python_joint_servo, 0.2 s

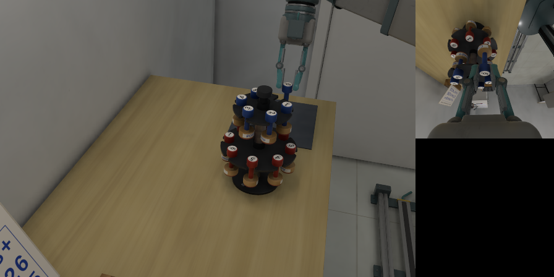R joints 36 94 94 94 21 -108 59, 574 -284 222, 0 43 -90, -100 1 0, 21. Torso joints 715. Base. Camera 526 562 664, 21 -79 -58, -96 -27 1
arm.servo_j([0.629, 1.641, 0.094, 0.094, 0.373, -1.885, 1.026])
arm.gripper.move(0.021)
torso.move(0.715)
base.move(0.000, 0.000, 0.000)

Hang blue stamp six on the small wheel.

arm.servo_j([0.593, 1.638, 0.093, 0.093, 0.382, -1.869, 1.060])
arm.gripper.move(0.012)
